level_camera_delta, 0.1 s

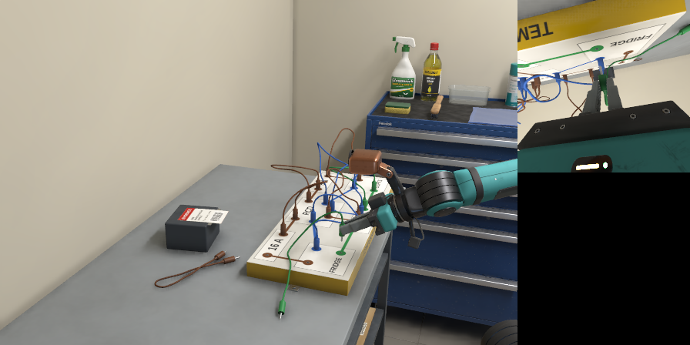R 197 594 1199, -83 48 27, -31 0 -95, 12. Base. Camera 703, 0 35 94, 100 1 0

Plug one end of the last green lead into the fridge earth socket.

R500500500500500500488 B500500500
